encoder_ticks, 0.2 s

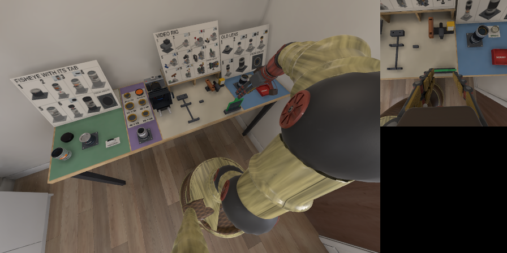R joints 45 -18 29 104 19 53 -59, 412 -283 194, 34 3 -94, 6 -100 -1, 52. Torso joints 40. Base. Camera 36 166 714, 46 -16 -87, -33 -94 0
2565,1844,2377,3235,2267,2650,1380,52,40,0,0,2048

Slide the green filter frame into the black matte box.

2559,1845,2383,3239,2265,2635,1385,52,40,0,0,2048
